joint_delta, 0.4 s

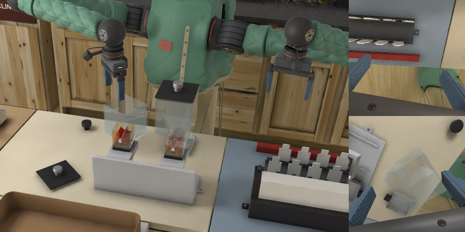R joints 114 31 -97 106 -69 89 -66, 693 -11 253, 0 0 -100, -64 -77 0, 106. L joints 130 82 -103 113 106 -112 34, 573 551 313, 0 0 -100, 0 -100 0, 110. Torso joints 496. Camera 1926 662 1012, -80 -29 -53, -36 93 4

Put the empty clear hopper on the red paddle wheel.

R478548509597475493347500 L500500500499499500499500
